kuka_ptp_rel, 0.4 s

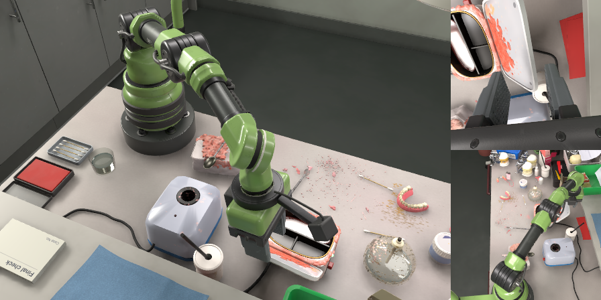R joints 39 68 33 -19 85 -60, 377 -287 941, 15 -1 -99, -9 -100 0, 42. Camera 476 -621 1481, -30 63 -71, 91 41 -2

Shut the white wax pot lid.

PTP_REL {A1 -0.21, A2 1.81, A3 5.66, A4 3.65, A5 -9.33, A6 2.86}
